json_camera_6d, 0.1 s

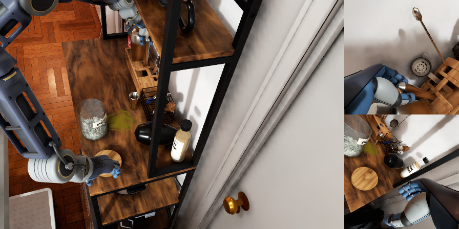R -200 172 805, -12 63 77, 77 -43 47, 53, tips 12 7 105, 18 72 105, 4 72 105, -11 73 103. L -100 -293 1158, -12 62 77, -93 19 -30, 19, tips 13 -20 105, 18 -53 106, 4 -52 105, -10 -52 102. Camera 916, 12 -62 -77
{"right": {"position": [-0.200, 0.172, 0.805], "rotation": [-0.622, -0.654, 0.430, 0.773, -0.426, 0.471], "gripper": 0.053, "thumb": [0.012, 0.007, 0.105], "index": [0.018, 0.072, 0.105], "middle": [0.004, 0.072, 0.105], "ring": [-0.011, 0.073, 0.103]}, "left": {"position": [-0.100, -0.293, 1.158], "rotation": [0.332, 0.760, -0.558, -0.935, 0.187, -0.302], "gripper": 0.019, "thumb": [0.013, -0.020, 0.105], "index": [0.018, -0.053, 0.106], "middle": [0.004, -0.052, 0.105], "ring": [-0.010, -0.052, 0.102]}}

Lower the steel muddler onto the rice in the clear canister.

{"right": {"position": [-0.200, 0.172, 0.805], "rotation": [-0.622, -0.654, 0.430, 0.773, -0.426, 0.471], "gripper": 0.053, "thumb": [0.013, 0.006, 0.104], "index": [0.018, 0.073, 0.105], "middle": [0.004, 0.072, 0.105], "ring": [-0.011, 0.073, 0.103]}, "left": {"position": [-0.100, -0.293, 1.158], "rotation": [0.332, 0.761, -0.558, -0.935, 0.187, -0.302], "gripper": 0.017, "thumb": [0.013, -0.021, 0.105], "index": [0.017, -0.052, 0.106], "middle": [0.004, -0.046, 0.105], "ring": [-0.010, -0.047, 0.102]}}
